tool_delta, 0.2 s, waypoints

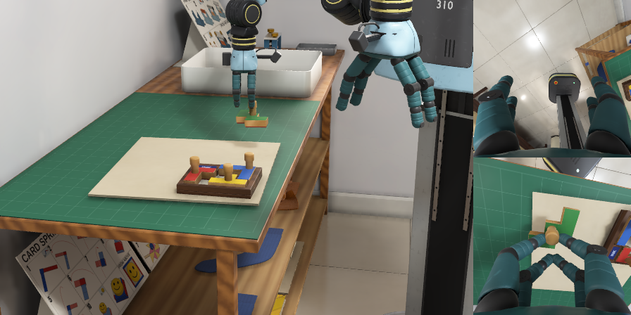R 13 487 1745, 0 100 0, -5 0 -100, 15, tips 19 -15 130, 19 16 131, -19 6 131, -19 -4 131. L 218 304 1038, 0 100 0, -72 0 69, 112, tips 19 66 131, 19 -66 131, -19 -66 131, -19 66 131. Base. Camera 624, 0 34 94, 100 1 0

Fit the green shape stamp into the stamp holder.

R500500498500500500485t500515494i500475488m500479487r500522487 L500500500500500500500 B500500500
